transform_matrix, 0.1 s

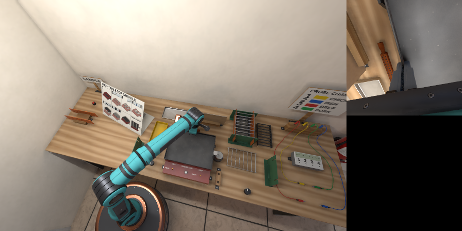R 690 -327 976, 3 0 -100, -99 -11 -3, 3. Base. Camera 240 -417 1957, 46 24 -86, 35 -94 -7
matrix: 0.112 -0.993 0.028 0.690 -0.994 -0.112 0.002 -0.327 0.001 -0.028 -1.000 0.976; gripper: 0.003
base: 0.000 0.000 0.000

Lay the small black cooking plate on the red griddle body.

matrix: 0.113 -0.994 -0.003 0.691 -0.994 -0.113 0.003 -0.326 -0.003 0.003 -1.000 0.968; gripper: 0.000
